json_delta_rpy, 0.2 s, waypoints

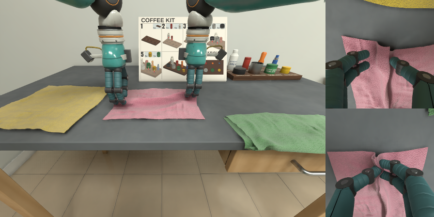R 581 -90 888, -2 0 -100, -100 2 2, 0, tips 0 -6 143, 12 6 145, -12 6 145. L 554 127 887, -1 0 -100, 100 -2 -1, 36, tips 0 27 146, 12 -26 146, -12 -26 146. Base. Head 0 32. Camera 198 0 1062, 85 0 -52, 0 -100 0

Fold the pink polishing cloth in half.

{"right": {"position": {"x": 0.0, "y": 0.0, "z": -0.2}, "thumb": {"thumb_x": 0.0, "thumb_y": 18.0, "thumb_z": -10.1}, "index": {"index_x": 0.0, "index_y": -15.0, "index_z": -7.1}, "middle": {"middle_x": 0.0, "middle_y": -14.9, "middle_z": -7.2}}, "left": {"position": {"x": 4.6, "y": 0.0, "z": -3.1}, "grip": 0.29, "thumb": {"thumb_x": 0.0, "thumb_y": 0.5, "thumb_z": 0.1}, "index": {"index_x": 0.0, "index_y": -1.0, "index_z": 0.1}, "middle": {"middle_x": 0.0, "middle_y": -0.5, "middle_z": 0.0}}, "base": {"forward": 0.0, "left": -0.2, "turn_left": 0.0}}
